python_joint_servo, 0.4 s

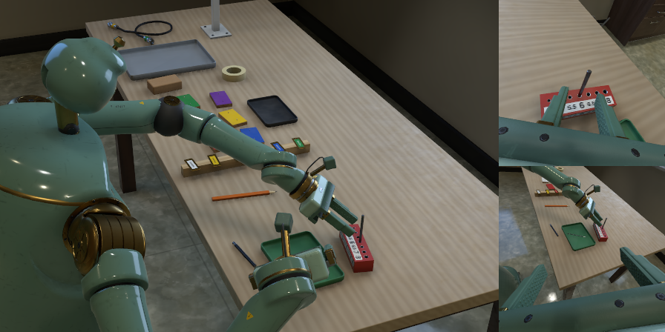R joints -7 59 65 121 -92 105 -89, 394 -393 278, 53 69 -50, 85 -39 35, 110. L joints 98 1 -99 61 -132 33 -150, 709 -132 76, 58 -56 -59, -68 -73 2, 40. Torso joints 185. Camera -163 -1235 1107, 41 74 -53, 88 -48 1
right.servo_j([-0.121, 1.035, 1.126, 2.117, -1.611, 1.839, -1.553])
right.gripper.move(0.110)
left.servo_j([1.702, 0.013, -1.727, 1.066, -2.305, 0.585, -2.610])
left.gripper.move(0.040)
torso.move(0.185)

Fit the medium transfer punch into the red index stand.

right.servo_j([-0.121, 1.035, 1.125, 2.117, -1.612, 1.839, -1.553])
left.servo_j([1.823, 0.188, -1.717, 1.401, -2.397, 0.731, -2.490])
